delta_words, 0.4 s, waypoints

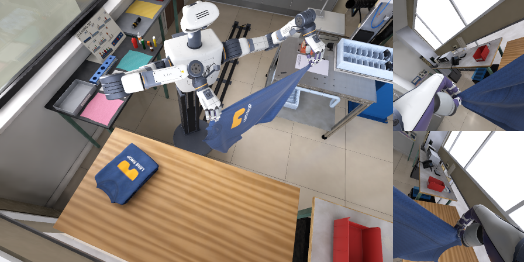R 79 770 499, 14 97 -21, 52 -25 -82, 0, tips 9 52 119, 18 57 125, 4 63 127, -12 53 122, -28 55 109. L 605 771 831, 13 97 -22, -52 26 82, 0, tips 14 -51 119, 18 -61 126, 4 -57 124, -12 -52 122, -28 -54 109. Base. Camera 1333, -1 88 48, 100 1 0

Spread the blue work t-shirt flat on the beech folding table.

R right 1 away 3 tipaway 0t511524486i502480491m501485493r500500500l500500500 L right 1 away 1 tipaway 0t506476485i502526489m501509496r500500500l500500500 B500500500
